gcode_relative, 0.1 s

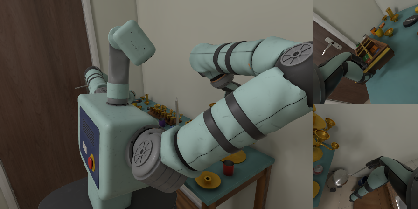R 359 -195 335, 0 -1 -100, 82 -57 1, 81, tips 13 -10 103, 18 89 104, 3 90 105. L 353 714 62, 0 19 -98, -4 -98 -19, 4, tips 13 -31 104, 18 -48 105, 3 -48 105. Base. Camera -128 -545 580, 48 81 -33, 85 -52 -6

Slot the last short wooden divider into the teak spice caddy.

T2 G91 G1 X2.7 Y14.7 Z13.4 A1.0 B-0.1 C0.5 S0.0
